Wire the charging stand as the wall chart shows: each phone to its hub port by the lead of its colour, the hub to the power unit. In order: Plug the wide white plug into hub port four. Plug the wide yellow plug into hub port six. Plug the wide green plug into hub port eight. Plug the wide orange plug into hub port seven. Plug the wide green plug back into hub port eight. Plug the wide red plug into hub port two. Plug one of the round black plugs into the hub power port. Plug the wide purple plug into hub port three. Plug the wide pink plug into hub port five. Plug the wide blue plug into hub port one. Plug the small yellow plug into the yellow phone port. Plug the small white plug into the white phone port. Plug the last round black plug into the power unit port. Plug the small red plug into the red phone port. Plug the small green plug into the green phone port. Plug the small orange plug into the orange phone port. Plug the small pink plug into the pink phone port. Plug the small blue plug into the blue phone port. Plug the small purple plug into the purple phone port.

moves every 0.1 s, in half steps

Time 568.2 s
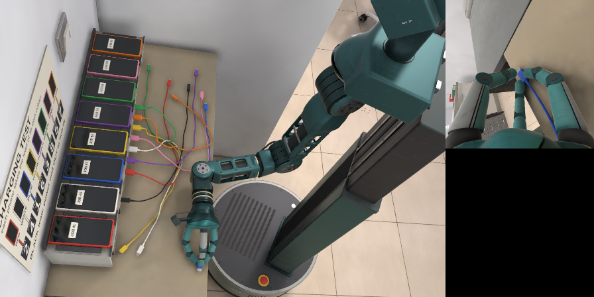C560 R532804325503553415497585552016t500485653i514508653m486508652e592782401

Rt500507496i489494494m510494494
R501518498t500511494i484491490m516491491
Rt500510495i483490490m517490491
R501516498t500506497
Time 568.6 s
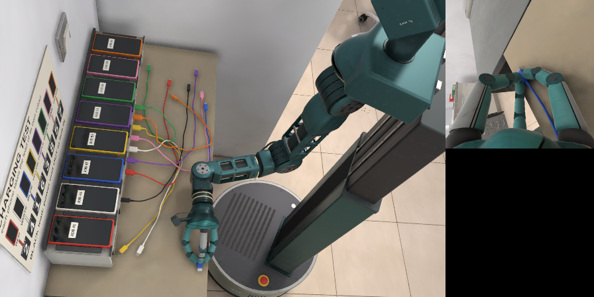C560 R532804325504552415497585552007t500496647i513508652m487508651e592782401

Rt500502499m516491491
R501514498
R501508498
R501504498
R501498498
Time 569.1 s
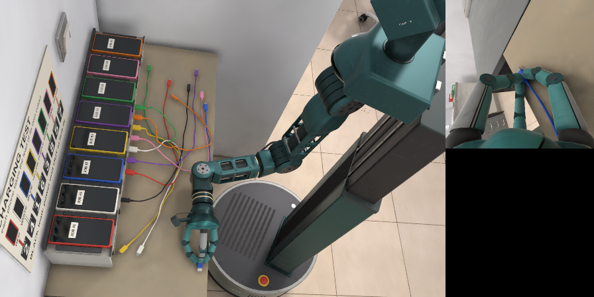C560 R532804324504553415497585553006t500497646i513508652m487508651e592782401

R501494498
R501488498
R500478500i484491490
R500466500
